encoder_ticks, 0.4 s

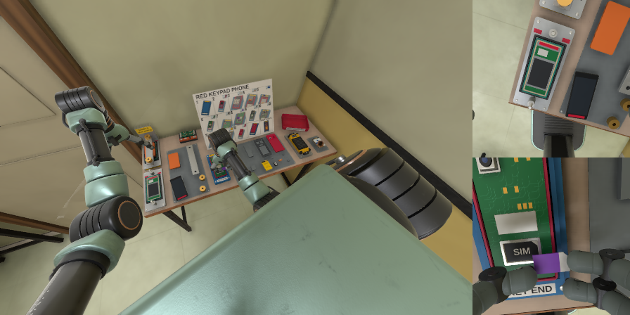R joints 12 -3 93 -5 -105 107, 477 -224 41, -1 -2 -100, -31 -95 2, 20, tips 0 -19 129, 12 19 131, -12 16 130. L joints 52 -18 63 -12 -116 99, 626 89 244, 0 0 -100, 0 -100 0, 126, tips 0 75 145, 12 -74 147, -12 -74 147. Torso joints 823. Base. Head -35 55. Camera 114 -41 735, 46 -32 -82, -57 -82 0
2179,2010,3107,1995,853,3270,20,0,-19,129,12,19,131,-12,16,130,2642,1848,2761,1912,733,3173,126,0,75,145,12,-74,147,-12,-74,147,823,0,0,2048,1652,2678

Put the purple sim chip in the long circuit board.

2197,1966,3069,1952,875,3273,17,0,-17,129,12,18,131,-12,16,130,2641,1848,2761,1912,732,3173,126,0,75,145,12,-74,147,-12,-74,147,823,0,0,2048,1653,2677
